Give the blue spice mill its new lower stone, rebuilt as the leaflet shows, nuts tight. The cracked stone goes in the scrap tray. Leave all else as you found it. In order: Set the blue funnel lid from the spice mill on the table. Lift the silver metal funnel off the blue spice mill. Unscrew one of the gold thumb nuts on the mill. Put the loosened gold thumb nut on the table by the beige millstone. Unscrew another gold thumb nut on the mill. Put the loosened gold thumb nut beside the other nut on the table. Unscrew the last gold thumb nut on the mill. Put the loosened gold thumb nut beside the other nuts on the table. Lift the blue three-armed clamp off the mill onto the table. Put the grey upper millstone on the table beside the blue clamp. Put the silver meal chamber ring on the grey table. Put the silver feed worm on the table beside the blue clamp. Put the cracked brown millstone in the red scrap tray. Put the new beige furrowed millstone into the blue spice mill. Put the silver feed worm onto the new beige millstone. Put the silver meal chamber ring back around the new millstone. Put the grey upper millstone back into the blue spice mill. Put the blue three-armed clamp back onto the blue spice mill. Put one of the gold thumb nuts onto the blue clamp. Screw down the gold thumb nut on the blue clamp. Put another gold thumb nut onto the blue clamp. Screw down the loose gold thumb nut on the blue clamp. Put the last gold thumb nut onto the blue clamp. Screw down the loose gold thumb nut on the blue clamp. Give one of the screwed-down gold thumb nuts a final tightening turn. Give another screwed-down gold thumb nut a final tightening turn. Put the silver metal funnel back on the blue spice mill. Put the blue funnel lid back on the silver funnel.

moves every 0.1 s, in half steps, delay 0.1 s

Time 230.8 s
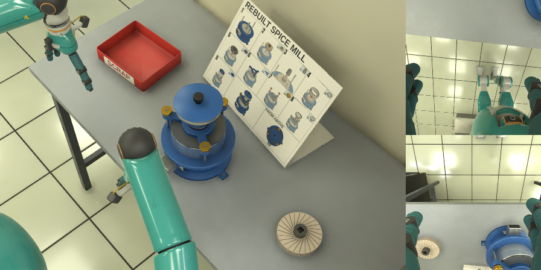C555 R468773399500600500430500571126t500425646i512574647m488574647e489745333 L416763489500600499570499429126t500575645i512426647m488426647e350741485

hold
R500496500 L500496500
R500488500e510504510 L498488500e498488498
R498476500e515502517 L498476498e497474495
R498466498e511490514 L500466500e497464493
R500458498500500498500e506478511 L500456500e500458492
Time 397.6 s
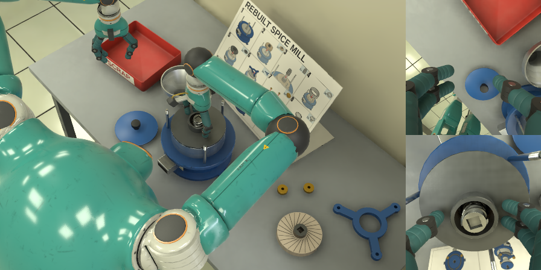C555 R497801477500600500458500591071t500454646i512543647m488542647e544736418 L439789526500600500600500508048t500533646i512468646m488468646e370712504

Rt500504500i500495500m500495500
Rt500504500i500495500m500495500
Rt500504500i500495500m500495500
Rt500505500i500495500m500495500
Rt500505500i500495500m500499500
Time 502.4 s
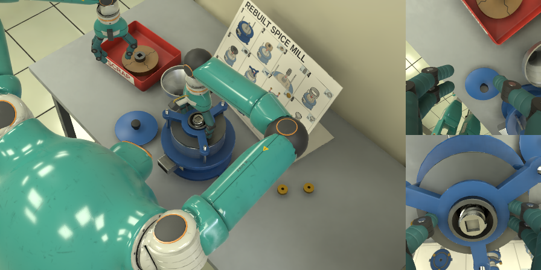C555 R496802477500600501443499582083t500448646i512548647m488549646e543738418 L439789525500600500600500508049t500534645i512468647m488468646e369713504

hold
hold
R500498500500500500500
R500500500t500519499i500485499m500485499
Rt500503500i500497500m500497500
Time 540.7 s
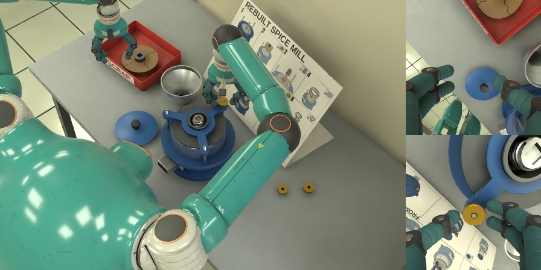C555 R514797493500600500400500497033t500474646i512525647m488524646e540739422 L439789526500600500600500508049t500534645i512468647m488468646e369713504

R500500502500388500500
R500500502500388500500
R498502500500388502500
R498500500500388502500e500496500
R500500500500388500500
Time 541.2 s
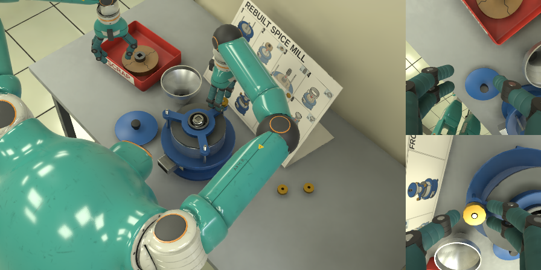C555 R514797493499600500455500411033t500474646i512525647m488524646e539740422 L439790526500600500600500508049t500534645i512468647m488468646e369713504

R500498500502396500500
R498500500502436500500
R500500500500478500500
hold
hold
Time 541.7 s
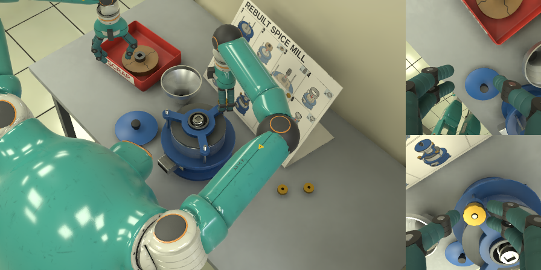C555 R514797493500600500514500401033t500474646i512525647m488524646e539740422 L439789526500600500600500508049t500534645i512468647m488468646e369713504

R500500500500504500500t500505500i500495500m500496500
R500500500500508500500t500506500i500494500m500495500
R500502500500510500500
R500502500500508500500t500506500i500494500m500495500
R500500500500508500500t500502499i500498499m500499500
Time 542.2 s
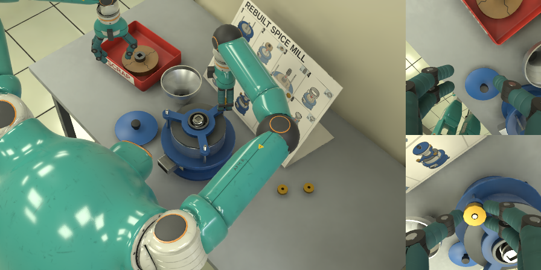C555 R514797493500600500509500400025t500479646i512520647m488521647e539740422 L439789526500600500600500508049t500534645i512468647m488468646e369713504

R500500500500516500500t500506497i500495498m500496498
R500500500500550498500t500511495i500492496m500492497
R500500500500586498500t500514495i500490497m500490497e500494500
R500500500500602500500i500490497
R500500500500604500500
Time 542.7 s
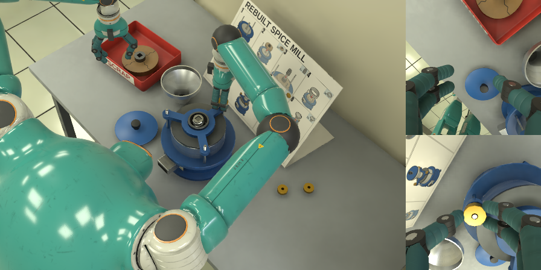C555 R514797493501600500461500408021t500481645i512519646m488519646e539740422 L439789526500600500600500508049t500534645i512468647m488468646e369713504

R500500498500604500500e500496500
R500500498500604500500m500492497
R500500500500604500500
R498500500500602500500
R498500500500604500500e502494500
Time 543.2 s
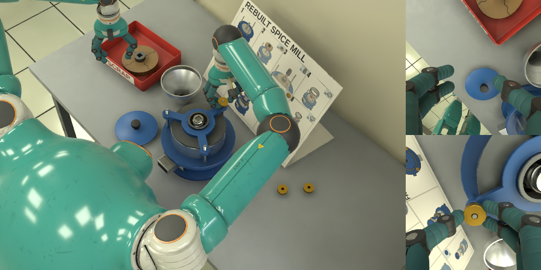C555 R514798492500600500402500483021t500481645i512519646m488519646e539740422 L439789526500600500600500508049t500534645i512468647m488468646e369713503

R498500500500606500500
R498500500500604500500
R498498500500602500500
R498500500500604500500e498494500
R498500500500598500500
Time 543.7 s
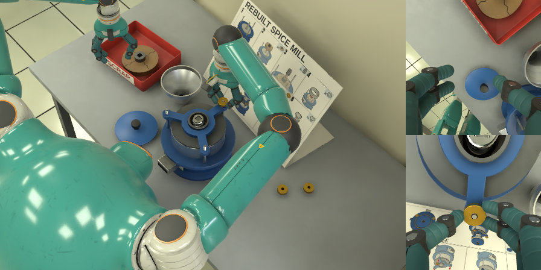C555 R514798492500600500432500573021t500480645i512519646m488518646e540739422 L439789526500600500600500508049t500534645i512468647m488468646e369713504

R498500502500560500500
R498500502500522500500
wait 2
Rt500510497i500493498m500494499
Rt500503499i500498499m500498499
Rt500499500i500501500m500501500
Rt500498500i500502500m500502500
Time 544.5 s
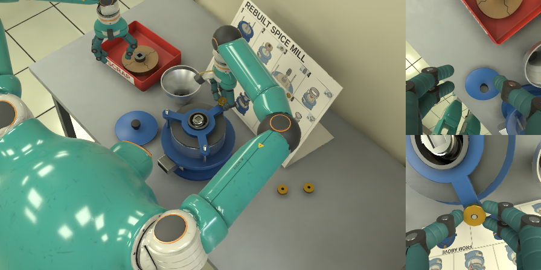C555 R514798492500600500464500593022t500480646i512519646m488519646e540739422 L439789526500600500600500508049t500534645i512468647m488468646e369713504

Rt500497500i500504500m500503500
Rt500497500i500505500m500505500
Rt500495499i500506500m500505500
Rm500504500
Rt500497500
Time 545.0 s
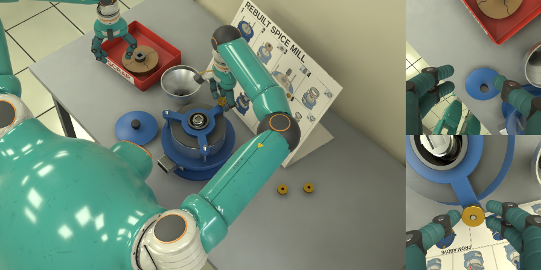C555 R514798492500600500463500593033t500474645i512525646m488524646e540739422 L439789526500600500600500508049t500534645i512468647m488468646e369713504

Rm500502500
R500496500
R500480500
R505460497
R516452483
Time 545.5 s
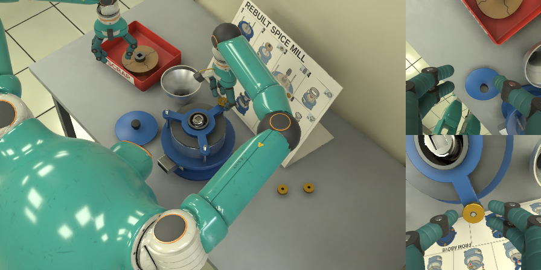C555 R514796492500600500463500593037t500472646i512526646m488526646e539738422 L439789526500600500600500508049t500534645i512468647m488468646e369713504

R532456463
R549478444
R560504430e560496430
R563522427
R563528427500498500500
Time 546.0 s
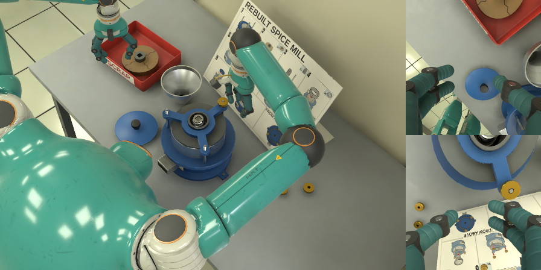C555 R524788481500600500463500593037t500472646i512526646m488526646e550734410 L439789526500600500600500508049t500534645i512468647m488468646e369713504

R561538428
R558544432
R557552436
R554556439
R552560441e520516437
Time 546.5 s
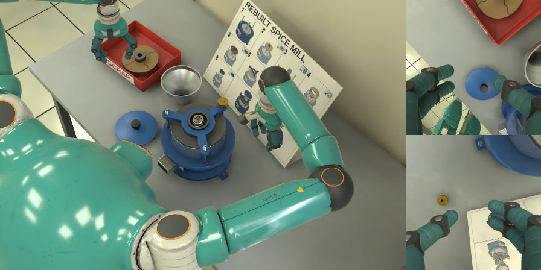C555 R541799461500600501462500593037t500472646i512526646m488526646e562739389 L439789526500600500600500508049t500534645i512468647m488468646e369713504

R550562440e518514440
R547564444500498500500
R542568449
R526558470
R511548488
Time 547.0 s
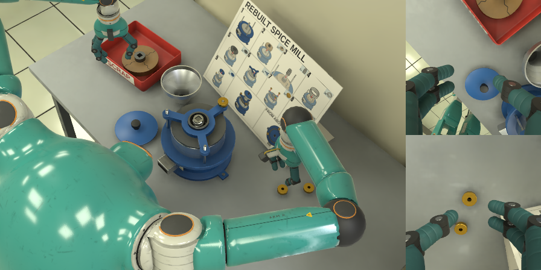C555 R555817446500600500461500592037t500472646i512526646m488526646e567744373 L439789526500600500600500508049t500534645i512468647m488468646e369713504

R503528496
hold
R500500500
hold
R500504500
R502522500
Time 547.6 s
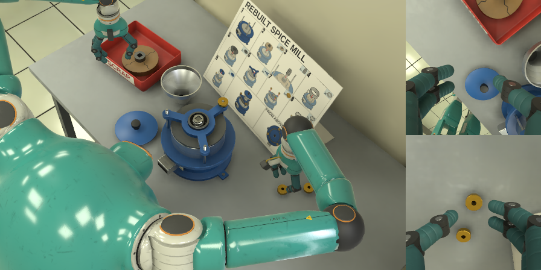C555 R556824444500600500461500592037t500472646i512526646m488526646e567747372 L439789526500600500600500508049t500534645i512468647m488468646e369713504

R502540500
R502544500
R500538500
R500530500500500500500
R500524498
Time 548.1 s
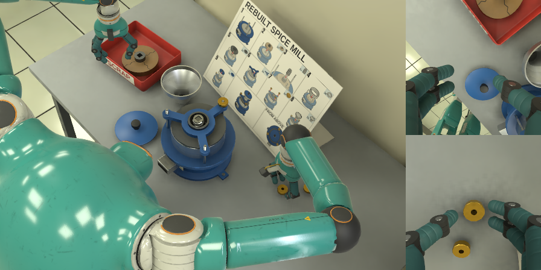C555 R556833444500600500461500592037t500472646i512526646m488526646e567752373 L439789526500600500600500508049t500534645i512468647m488468646e369713504

hold
hold
R500500502
hold
Rt500505500i500496500m500497500
Ri500495500m500496500
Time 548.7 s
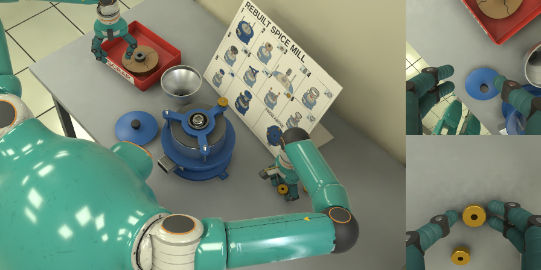C555 R556836444500600500461500592037t500472646i512526646m488526646e566754373 L439789526500600500600500508049t500534645i512468647m488468646e369713504

Rt500505500
Rt500505500i500495500m500496501
Rt500505500i500495500m500496500
Rt500505500m500496500
Rt500501500i500500501m500495500
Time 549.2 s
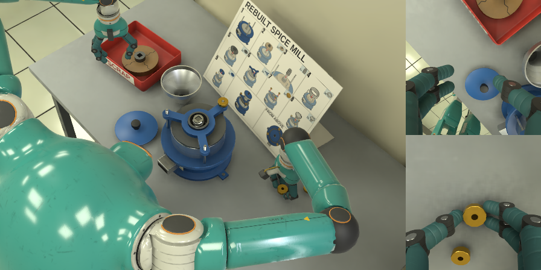C555 R556836444500600500461500592025t500479646i512520647m488522647e566754373 L439789526500600500600500508049t500534645i512468647m488468646e369713504

Ri500501500m500495500
Rt500504499i500497499m500498500
Rt500510497i500493498m500496498
R500498498
R500490500t500510496i500493498m500494498
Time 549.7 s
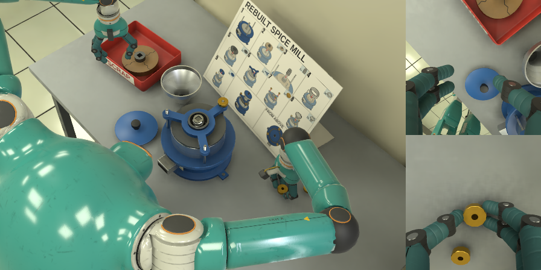C555 R556836444500600500461500592022t500481646i512519647m488519647e566754373 L439789526500600500600500508049t500534645i512468647m488468646e369713504

R498476502i500492498m500493498
R495456503500494500500e502472498
R491436504500488500500t500509497e502462500
R480422510500474500500t500511496i500491497m500492497e501460506
R464416518500456502500t500512496i500490497m500491497
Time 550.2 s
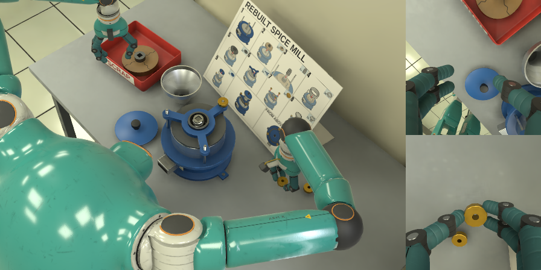C555 R555824445500600500455500589021t500481645i512520647m488520647e567748373 L439789526500600500600500508049t500534645i512468647m488468646e369713504

R455416522498446502500i500489496m500490496
R452416525498442500500m500490497
R450416527500438500500t500512495
R450418527500436500500m500491497
R446422528500432502500
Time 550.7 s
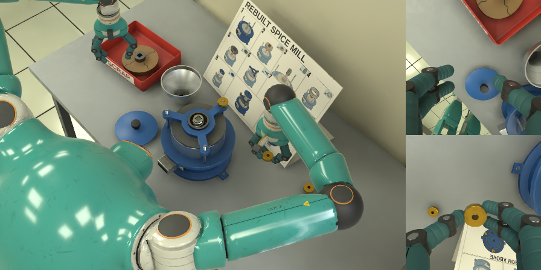C555 R542800451500600500415500553020t500481645i512519647m488519646e566739379 L439789526500600500600500508049t500534645i512468647m488468646e369713504

R439430531500426502500e483468548
R430446537500416500500e476474559
R421460542500408500500e471486568
R414474545500402500500e466494573
R414486545500400500500e462500572
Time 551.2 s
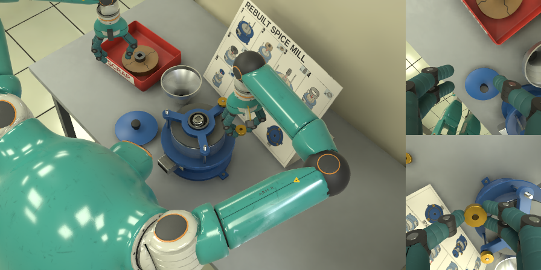C555 R522785461500600500403500476020t500482645i512519647m488519646e560732394 L439789526500600500600500508049t500534645i512468647m488468646e369713504

R412494544500398502500e457504573
R412496546502398502500e452504570
R412500546502396500500
R412498544502398500500
R412502542500398500500
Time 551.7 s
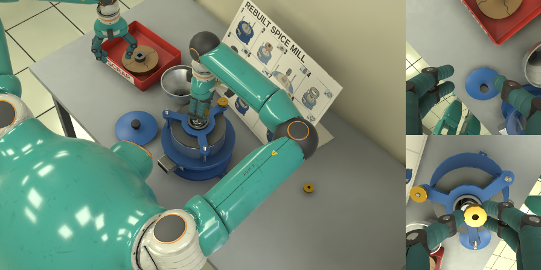C555 R498784473500600500466500406020t500482645i512519647m488519646e547733414 L439789526500600500600500508049t500534645i512468647m488468646e369713503

R412502544502398500500
R416510543502404502500e433504552
R428522537502416502500e439508543
R455536522502446500500
R484542507502478500500
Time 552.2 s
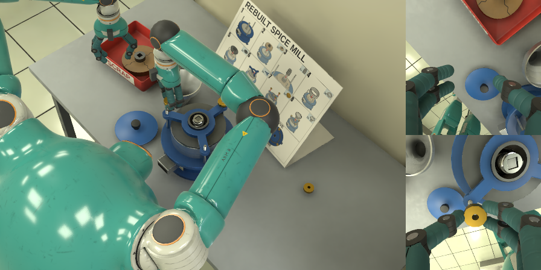C555 R476787484500600500550500413020t500482645i512519647m488519646e529735429 L439789526500600500600500508049t500534645i512468647m488468646e369713504

R500528502
R502508500
hold
hold
R500500500
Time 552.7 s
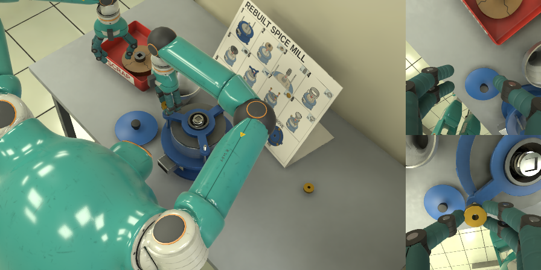C555 R475792485500600500554500416020t500482645i512519647m488519646e527738430 L439789526500600500600500508049t500534645i512468647m488468646e369713503

R500504500
R502508502
R500510502
R500508500
R500508500
R500508500
